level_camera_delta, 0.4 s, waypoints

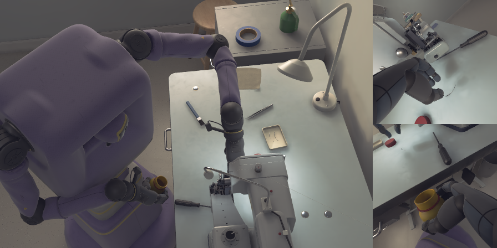R -216 1378 755, 16 63 76, 69 47 -54, 54, tips 17 6 106, 26 76 106, 7 76 106. L 54 1289 772, -1 100 1, -13 -1 99, 17, tips 17 -24 106, 26 -56 106, 7 -56 106. Camera 2111, -6 80 60, 100 8 0

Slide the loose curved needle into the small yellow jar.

R500500500500500500485t500519499i500487499m500493500 L499551510501503500501t500500500i500500500m500501500
